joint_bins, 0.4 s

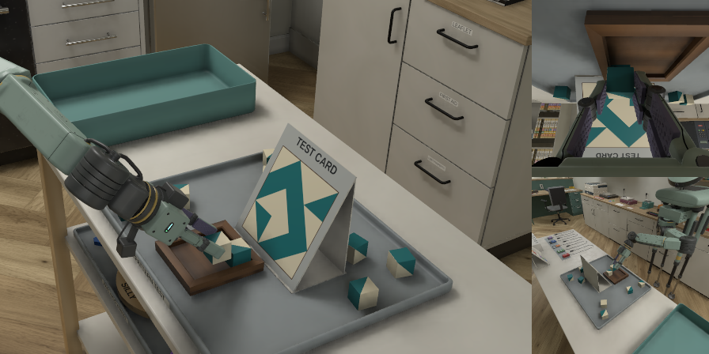R joints -62 101 91 137 129 75 92, 724 -28 78, 70 4 -71, -6 100 0, 34. Torso joints 618. Base. Camera 334 -933 828, 40 74 -53, 89 -46 4

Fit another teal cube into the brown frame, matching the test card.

130 124 137 127 138 127 125 0 128 128 128 128
